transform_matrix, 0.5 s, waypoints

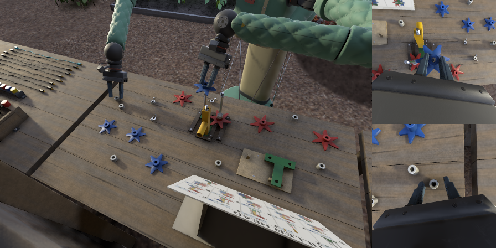R 952 -248 28, 47 30 -83, 53 -85 0, 47. L 734 164 206, 55 7 -83, 12 -99 0, 26. Camera 1178 544 698, -40 -47 -79, -71 70 -6
right matrix: 0.702 0.532 0.473 0.952 0.439 -0.847 0.302 -0.248 0.561 -0.004 -0.828 0.028; gripper: 0.047
left matrix: 0.825 0.122 0.552 0.734 0.101 -0.993 0.068 0.164 0.556 0.000 -0.831 0.206; gripper: 0.026

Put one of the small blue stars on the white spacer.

right matrix: 0.701 0.532 0.475 0.952 0.439 -0.847 0.301 -0.245 0.562 -0.003 -0.827 0.026
left matrix: 0.826 0.111 0.553 0.734 0.092 -0.994 0.062 0.165 0.556 -0.001 -0.831 0.206; gripper: 0.000
